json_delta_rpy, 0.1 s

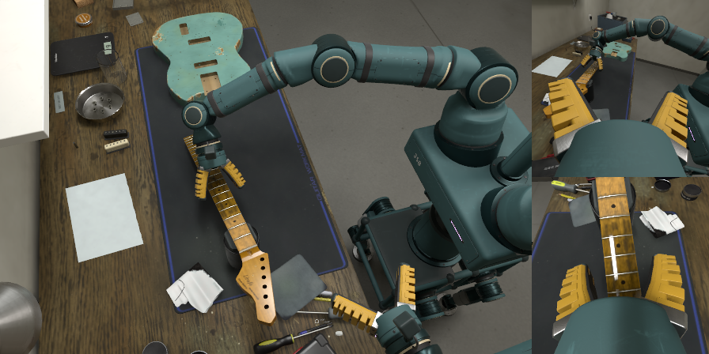R 712 -154 117, -5 80 -59, 99 13 9, 71. L 518 203 344, 14 -98 -17, -99 -14 2, 87. Camera 729 336 1009, -13 -48 -87, -96 26 0

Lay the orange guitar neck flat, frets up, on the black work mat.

{"right": {"position": {"x": 0.0, "y": 2.2, "z": -4.1}, "grip": 0.80}}
